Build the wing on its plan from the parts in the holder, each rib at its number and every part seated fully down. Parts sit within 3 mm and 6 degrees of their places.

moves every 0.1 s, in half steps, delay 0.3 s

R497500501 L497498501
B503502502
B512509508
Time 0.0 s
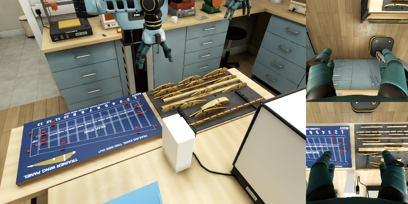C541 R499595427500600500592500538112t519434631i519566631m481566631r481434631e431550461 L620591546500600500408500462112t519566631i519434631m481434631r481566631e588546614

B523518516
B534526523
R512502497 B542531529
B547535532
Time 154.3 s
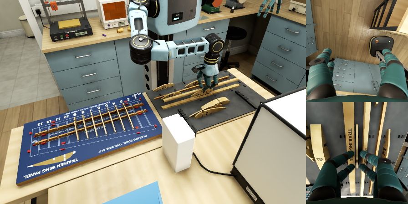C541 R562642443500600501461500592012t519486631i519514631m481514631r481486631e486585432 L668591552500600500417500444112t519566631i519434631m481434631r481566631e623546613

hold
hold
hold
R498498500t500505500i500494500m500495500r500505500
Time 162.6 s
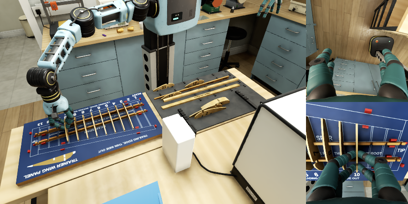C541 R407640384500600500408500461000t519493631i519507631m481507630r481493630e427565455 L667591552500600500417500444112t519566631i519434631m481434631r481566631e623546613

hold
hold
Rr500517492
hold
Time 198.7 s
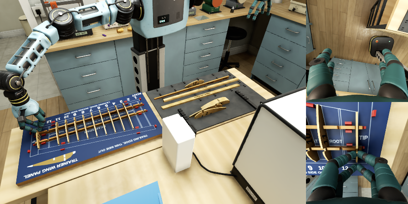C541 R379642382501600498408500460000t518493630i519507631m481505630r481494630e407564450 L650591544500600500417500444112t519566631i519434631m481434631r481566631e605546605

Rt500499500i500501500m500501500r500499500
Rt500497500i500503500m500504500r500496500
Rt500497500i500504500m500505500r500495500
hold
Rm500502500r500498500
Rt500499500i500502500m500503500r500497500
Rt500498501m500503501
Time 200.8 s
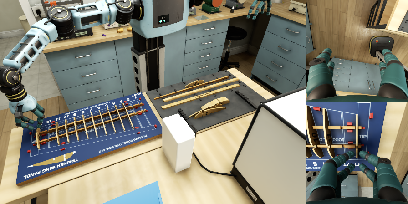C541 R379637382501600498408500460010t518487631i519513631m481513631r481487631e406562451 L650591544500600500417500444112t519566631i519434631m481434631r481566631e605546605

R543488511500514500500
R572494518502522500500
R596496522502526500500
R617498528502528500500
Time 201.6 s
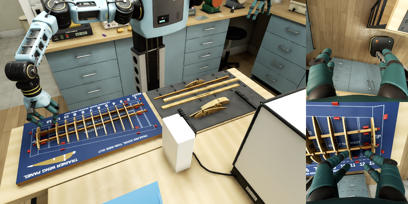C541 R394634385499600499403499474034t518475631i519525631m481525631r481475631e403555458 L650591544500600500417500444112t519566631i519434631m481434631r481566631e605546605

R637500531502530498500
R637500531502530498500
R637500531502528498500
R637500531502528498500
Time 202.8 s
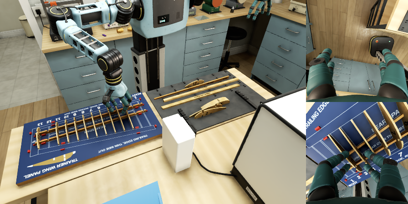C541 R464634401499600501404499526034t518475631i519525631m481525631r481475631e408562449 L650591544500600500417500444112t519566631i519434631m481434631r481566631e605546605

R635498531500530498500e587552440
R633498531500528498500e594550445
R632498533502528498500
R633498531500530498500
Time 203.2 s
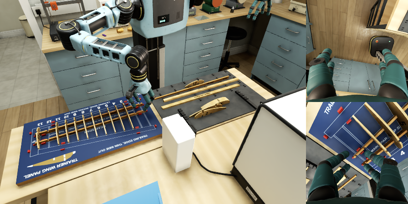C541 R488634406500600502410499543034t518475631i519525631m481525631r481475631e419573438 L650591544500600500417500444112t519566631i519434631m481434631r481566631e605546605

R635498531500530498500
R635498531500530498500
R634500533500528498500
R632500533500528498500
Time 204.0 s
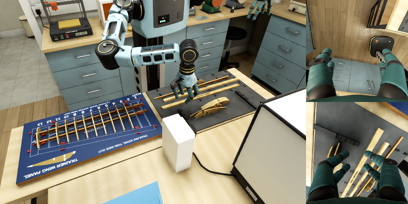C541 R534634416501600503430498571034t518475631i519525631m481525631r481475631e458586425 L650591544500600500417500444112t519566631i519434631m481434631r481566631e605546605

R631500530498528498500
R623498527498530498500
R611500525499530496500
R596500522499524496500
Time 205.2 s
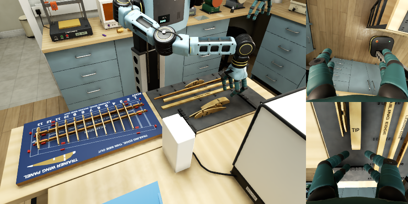C541 R588636428504600503462499593034t518475631i519525631m481525631r481475631e511581443 L650591544500600500417500444112t519566631i519434631m481434631r481566631e605546605

hold
hold
hold
hold
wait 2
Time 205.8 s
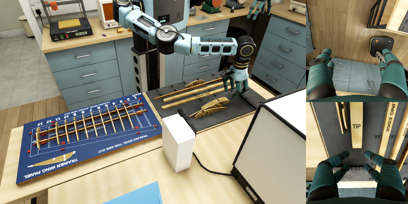C541 R590638428505600502462500593034t518475631i519525631m481525631r481475631e512581444 L650591544500600500417500444112t519566631i519434631m481434631r481566631e605546605

R494498499
hold
R494500501
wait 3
R496510501
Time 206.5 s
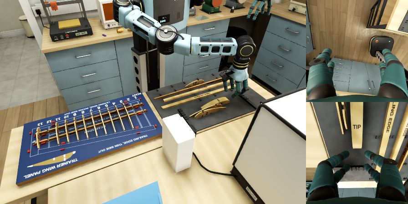C541 R589638428505600502462500593034t518475631i519525631m481525631r481475631e512581444 L650591544500600500417500444112t519566631i519434631m481434631r481566631e605546605

R496524501
R496540501
R496546501
R498542502
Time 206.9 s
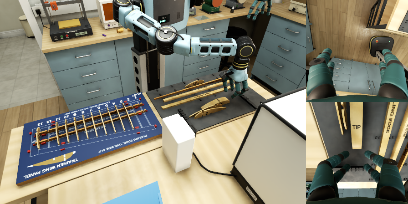C541 R589639428505600502462500593034t518475631i519525631m481525631r481475631e512581444 L650591544500600500417500444112t519566631i519434631m481434631r481566631e605546605

R496532501
R496520501
hold
hold
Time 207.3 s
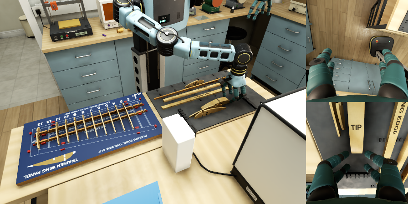C541 R589646428505600502462499593034t518475631i519525631m481525631r481475631e512584446 L650591544500600500417500444112t519566631i519434631m481434631r481566631e605546605

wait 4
Rt500511500i500489500m500489500r500511500
Rt500507498i500489497m500489497r500512497
Rt500518493i500473489m500473489r500528489
Rt500527486i500461476m500462476r500538476
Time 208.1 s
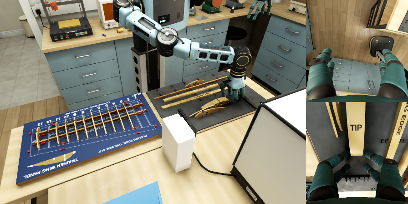C541 R589648428505600502462500593034t518475631i519525631m481525631r481475631e513585446 L650591544500600500417500444112t519566631i519434631m481434631r481566631e605546605

Rt500529485i500459473m500465476r500535475
Ri500459473m500473481r500527481
hold
hold
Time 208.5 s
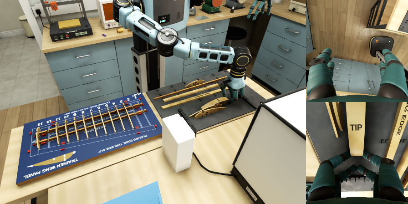C541 R589648428505600502462500593020t518482629i519518630m481505625r481495626e513585446 L650591544500600500417500444112t519566631i519434631m481434631r481566631e605546605

R498490502
R498478502
R496460501
R496448499
R496438501
R494434501
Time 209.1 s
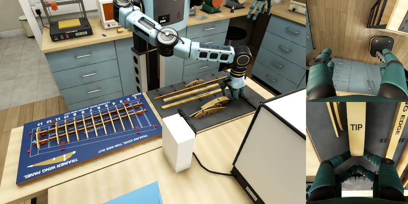C541 R589647428505600502462500593019t518482629i519518630m481505625r481495626e512584446 L650591544500600500417500444112t519566631i519434631m481434631r481566631e605546605

R476438498502494500500
R455446492502486500500
R425464487500480500500
R401482483500476500500
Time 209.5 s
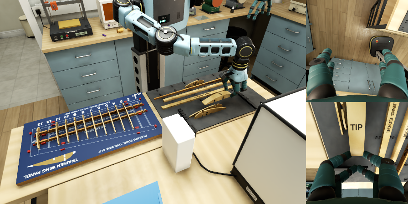C541 R589637428505600502462500593019t518482629i519518630m481505625r481495626e511581443 L650591544500600500417500444112t519566631i519434631m481434631r481566631e605546605

R382494480500474500500
R370498478502472500500e383528450
R364500477502472502500
R364500477502472502500
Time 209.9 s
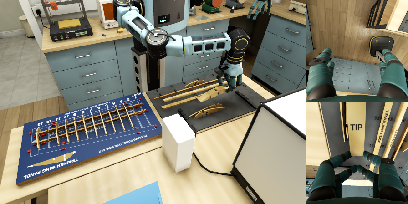C541 R579630426505600502454500589019t518482629i519518630m481505625r481495626e500582434 L650591544499600500417500444112t519566631i519434631m481434631r481566631e605546605

R362502477502472502500
R364500477502470502500
R362502477502472502500
R362500477502472502500
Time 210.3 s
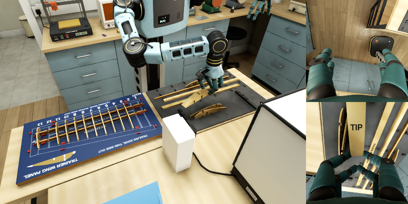C541 R555630421505600503438501579019t518482629i519518630m481505625r481495626e473586425 L650591544499600500417500444112t519566631i519434631m481434631r481566631e605546605

R362500477502472502500
R364500477502472502500
R364500477502472502500
R364502477500472500500
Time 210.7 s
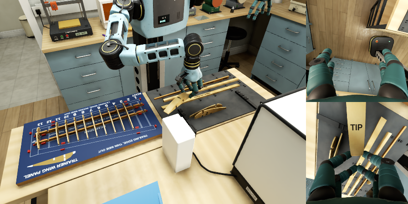C541 R535630418504600504428500569019t518482629i519518630m481505625r481495626e457585425 L650591544499600500417500444112t519566631i519434631m481434631r481566631e605546605

R364500477500472500500
R364500477500472502500
R364500477502472502500
R364500477502472502500
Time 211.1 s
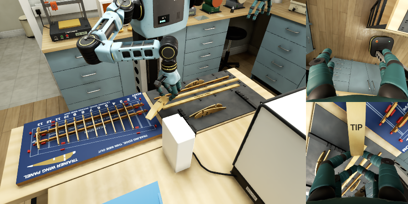C541 R512630414503600505417500556019t518482629i519518630m481505625r481495626e435580429 L650591544499600500417500444112t519566631i519434631m481434631r481566631e605546605

R366498477500472502500
R366498477500472502500
R366498477500472500500
R366498477500472500500t500527486i500459472
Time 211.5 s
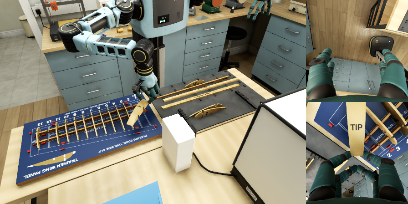C541 R486630409502600506408500540019t518482629i519518630m481505625r481495626e414568441 L650591544500600500417500444112t519566631i519434631m481434631r481566631e605546605

R366498477500472500500
R366498477500472502500
R366498477500472502500
R366498477500472502500e483474542
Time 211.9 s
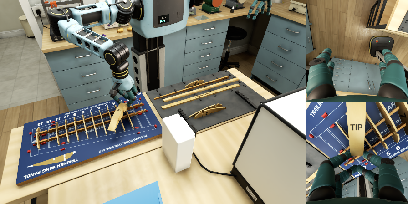C541 R466630405502600506403500526019t518482629i519518630m481505625r481495626e407560450 L650591544500600500417500444112t519566631i519434631m481434631r481566631e605546605

R368500478500472502500
R368500478500474500500
R368500478500472500500
R366498477498472502500
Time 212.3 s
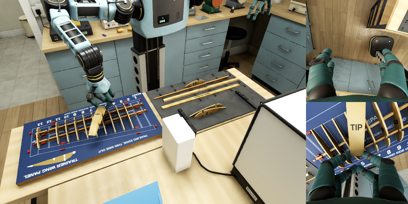C541 R443630401501600506400500510019t518482629i519518630m481505625r481495626e403552459 L650591544500600500417500444112t519566631i519434631m481434631r481566631e605546605

R366498479498472502500
R368498480498472502500
R368500478500472502500
R368498478500472502500
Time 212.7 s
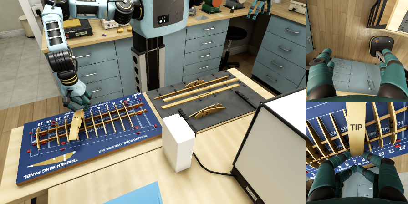C541 R417630396500600506400500491019t518482629i519518630m481505625r481495626e401550464 L650591544500600500417500444112t519566631i519434631m481434631r481566631e605546605

R376500479500472502500
R388500481500472502500
R403500484500476502500
R419500486500482502500
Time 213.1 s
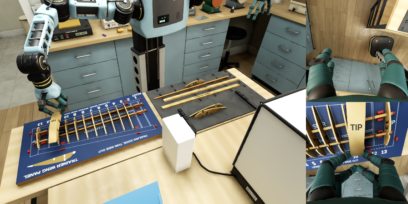C541 R394630393499600506403501475019t518482629i519518630m481505625r481495626e402552461 L650591544500600500417500444112t519566631i519434631m481434631r481566631e605546605

R437500489
R453502492
R468510495500498502500
R478518496
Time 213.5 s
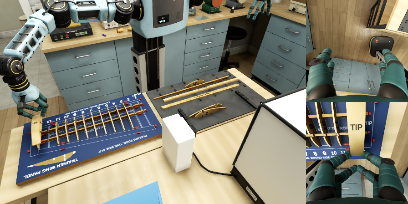C541 R378630390498600506407501463019t518482629i519518630m481505625r481495626e404557456 L650591544500600500417500444112t519566631i519434631m481434631r481566631e605546605

R488526498
R494528499
R500522500
R502516502
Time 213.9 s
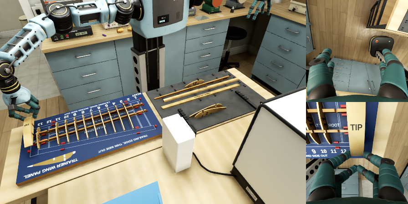C541 R372632389498600506408500462019t518482629i519518630m481505625r481495626e406560452 L650591544500600500417500444112t519566631i519434631m481434631r481566631e605546605

hold
hold
hold
hold
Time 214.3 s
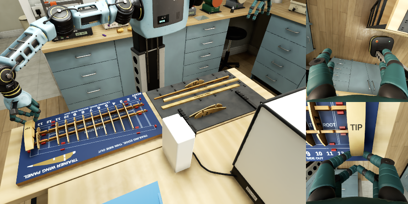C541 R372635388498600506408500462019t518482629i519518630m481505625r481495626e406561451 L650591544500600500417500444112t519566631i519434631m481434631r481566631e605546605

hold
hold
Rt500527487i500458471
hold
hold
hold
hold
R504498503
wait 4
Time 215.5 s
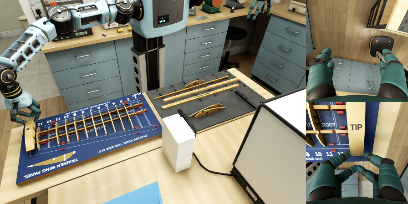C541 R372636388497600506408500462019t518482629i519517630m481505625r481495626e406561452 L650591544500600500417500444112t519566631i519434631m481434631r481566631e605546605

R498500500498500500500
R496500497496500499500
R496502497
R498506500496502499500
R500510502
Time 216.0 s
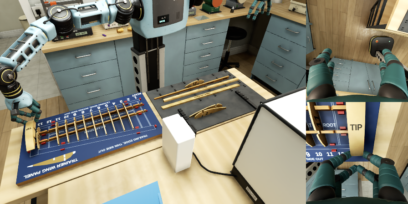C541 R372636388498600505408500462019t518482629i519517630m481505625r481495626e406561452 L650591544500600500417500444112t519566631i519434631m481434631r481566631e605546605

R500512502
R500512502
R500512500
R502512500
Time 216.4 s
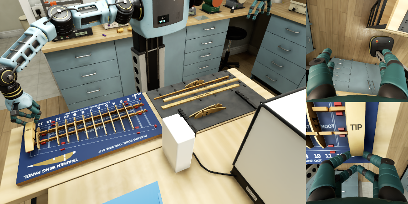C541 R372637388498600503407499462019t518482629i519517630m481505625r481495626e406561452 L650591544500600500417500444112t519566631i519434631m481434631r481566631e605546605

R502512502
R501510504
R501510504
R502510502
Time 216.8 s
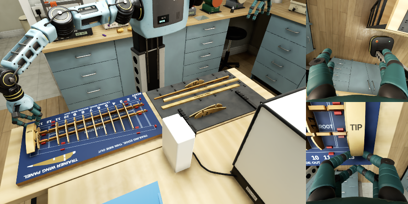C541 R372640388498600503407499463019t518482629i519517630m481505625r481495626e407562451 L650591544500600500417500444112t519566631i519434631m481434631r481566631e605546605

R502512500
R502512502
R500512502
R500512502
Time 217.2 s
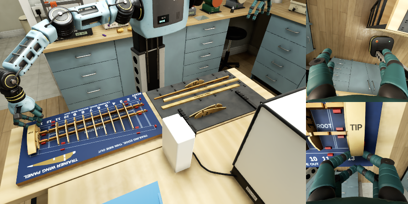C541 R372642388498600503407499463019t518482629i519517630m481505625r481495626e407563451 L650591544500600500417500444112t519566631i519434631m481434631r481566631e605546605

R500512502
R502510500
hold
hold
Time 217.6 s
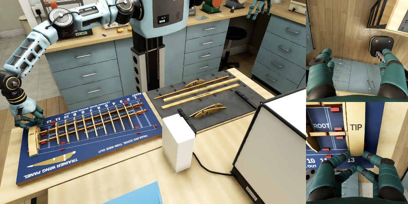C541 R372644388498600503407499463019t518482629i519517630m481505625r481495626e407564450 L650591544500600500417500444112t519566631i519434631m481434631r481566631e605546605

hold
hold
R500500500500500500500
hold
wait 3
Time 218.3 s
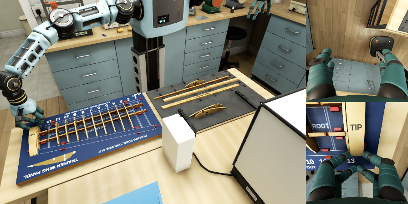C541 R372645388498600503407499463019t518482629i519517630m481505625r481495626e407564450 L650591544500600500417500444112t519566631i519434631m481434631r481566631e605546605

hold
Rm500474481r500526481
Rm500475481r500525481
Rt500520492i500468482m500482488r500518487
Rt500506498i500490496m500497497r500503497
Rt500499500i500501500m500505500r500495500
Rt500497500i500503500m500507500r500493500
Rt500496500i500503500m500507501r500493501
Rm500504501r500496501
Ri500502500
Rt500498500i500502500m500499500r500501500
Ri500502500
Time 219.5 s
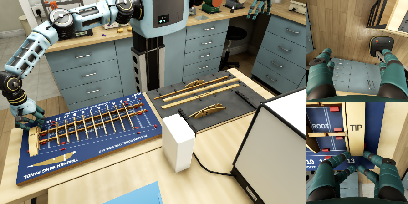C541 R372644388498600503407499463025t518479630i519520630m481511626r481489626e407564450 L650591544500600500417500444112t519566631i519434631m481434631r481566631e605546605

Ri500502500
Rm500499500r500501500
Rr500501500
Rm500499500
Rr500501500
Rt500499501m500499500r500501500
Ri500501501
hold
R500500502i500499500
Ri500498500
hold
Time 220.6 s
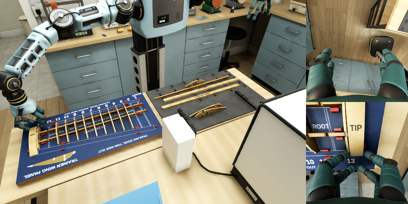C541 R372644388498600503407499463029t518477630i519523630m481510626r481490626e407564450 L650591544500600500417500444112t519566631i519434631m481434631r481566631e605546605

hold
R500496502
R500490502
R500476502500498500500
R502460502t500501500i500501500m500508503r500492503
R502460502t500500501i500502501m500511504r500489504
R500472502m500511504r500488504
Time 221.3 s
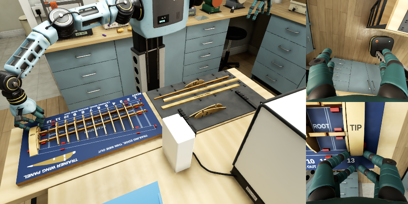C541 R372644388498600503407499463029t518477630i519521630m481510626r481490626e407564450 L650591544500600500417500444112t519566631i519434631m481434631r481566631e605546605

Ri500502501m500508503
Rt500499500m500505501r500495501
Ri500501500m500503501r500497501
Rm500502501
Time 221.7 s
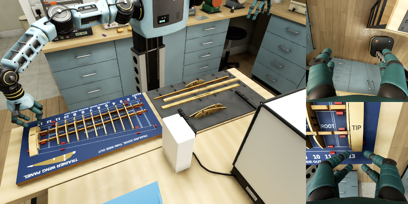C541 R372638388498600503408499462030t518477631i519523631m481520630r481480630e406561452 L650591544500600500417500444112t519566631i519434631m481434631r481566631e605546605

R502494502t501508500i500495500m500494501r500506501
R502482502t501510500m500491500r500507500
R506472503500502500500t500505500i500495500m500495500r500505500
R521476506500508498500t500505500i500495500m500494500r500506500
R545486508500514498500i500495500m500497500
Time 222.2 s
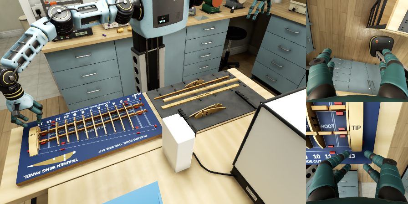C541 R372638388498600503408499462030t518477631i519523631m481523631r481477631e406561452 L650591544500600500417500444112t519566631i519434631m481434631r481566631e605546605

R577494513500522500500t500502499i500497499m500497499r500503499
R601498517500526500500t500507497i500490496m500490496r500510496
R620498520500528500500t500501500i500498500m500499500r500501500
R632498522500530498500t500499501
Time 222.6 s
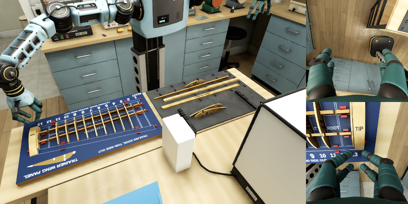C541 R375634388498600503406500466016t519485631i519517631m481515631r481485631e404558454 L650591544500600500417500444112t519566631i519434631m481434631r481566631e605546605

R638498523500530498500
R640500524498530498500e495488515
R640500524498530498500e499492506
R638500521498530498500m500501500e500502498
